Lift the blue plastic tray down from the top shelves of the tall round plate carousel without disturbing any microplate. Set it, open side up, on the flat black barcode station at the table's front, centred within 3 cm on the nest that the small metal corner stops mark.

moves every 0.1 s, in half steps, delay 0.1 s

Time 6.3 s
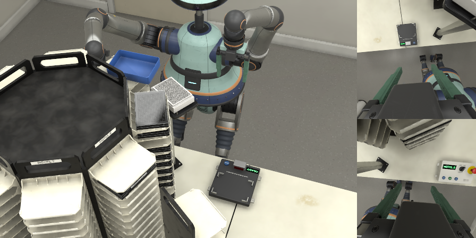C547 R412816571501600500406501534080e404774640 L531778556500600499406500533080e569754605

hold
R500496500 L500496500
R500486500e500486500 L500486500e500486500
R500472500e500470500 L500474500e502470499
R500460500e500460500 L500462500e500460500
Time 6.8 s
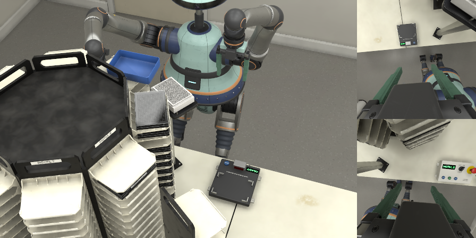C547 R412814571501600500406501534080e404773640 L531776556500600499406500533080e568753605

R500452500e502458499 L500452500e495460498
R500448500e504456498 L500448500e487454505
R500454500e502456499 L500452500e492454506
R500460500e500458500 L500458500e499458503
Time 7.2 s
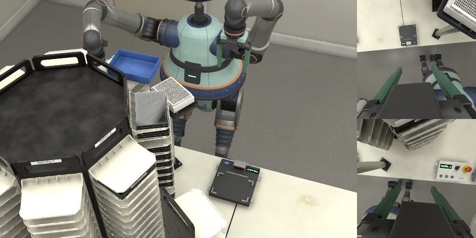C547 R412804571501600499406501534080e404764640 L531766556500600499406500533080e567744606

R500460500e500460500 L500460500e502460499
R500460500e500460500 L500460500e502460499
R500460500e498460501 L500460500e504460498
R500458500e500458500 L500458500e500458500
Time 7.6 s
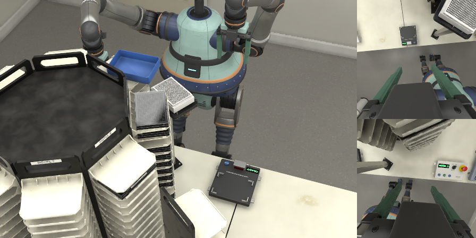C547 R412795571501600500406501534080e405754640 L531757556500600499406500533080e567735606

R500458500e500458500 L500458500e498458501
R500458500e500458500 L500458500e498458501
R500458500e500458500 L500460500e500458500
R500462500e498460501 L500464500e508462494
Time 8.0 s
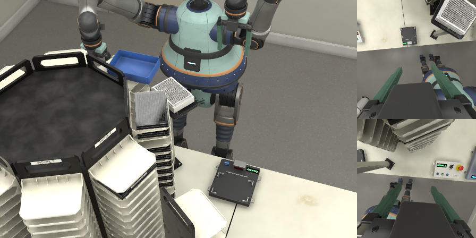C547 R412786571501600500406501534080e404745639 L531748556500600499406500533080e567725606

R500472500e494462502 L500470500e514462497
R500486500e494476502 L500486500e509476501
R500496500
L500500500
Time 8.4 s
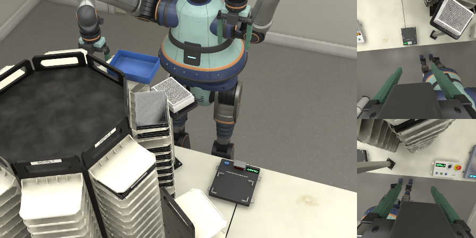C547 R412781571501600499406501534080e404738640 L531743556500600499406500533080e569718605

hold
hold
L497498499500500500465
L488492492496500502500
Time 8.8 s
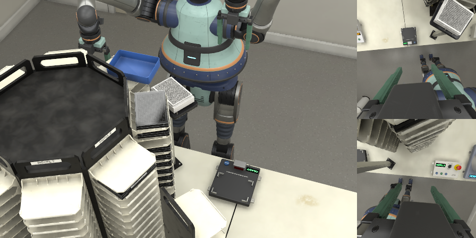C547 R412781571501600500406501534080e404738640 L531743556500600499406500533080e569718605

L473484483491500504500
L454474471483500505500e471502486
L440466464475500508500e468506481
L436464459470500510500e472508485
